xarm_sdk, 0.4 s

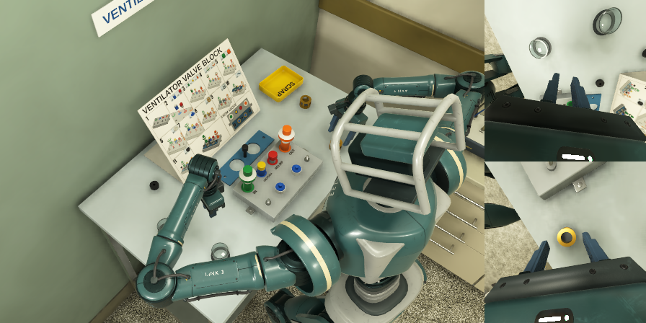R 384 -271 69, 1 25 -97, 100 0 1, 64. L 364 268 153, 0 -1 -100, 100 -7 0, 24. Base. Camera -213 564 1299, 47 -33 -82, -59 -81 -1
right.set_servo_cartesian([383.9, -270.5, 69.4, 179.5, -14.6, 90.1])
right.set_gripper_position(497)
left.set_servo_cartesian([363.9, 267.6, 153.4, -179.9, 0.7, 85.9])
left.set_gripper_position(184)
base.move(0.0, 0.0, 0.0)

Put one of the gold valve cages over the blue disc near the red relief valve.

right.set_servo_cartesian([383.9, -270.6, 69.2, 179.5, -14.6, 90.1])
left.set_servo_cartesian([364.6, 299.5, 153.3, -179.8, 0.0, 87.4])
base.move(-0.1, 0.0, 0.0)
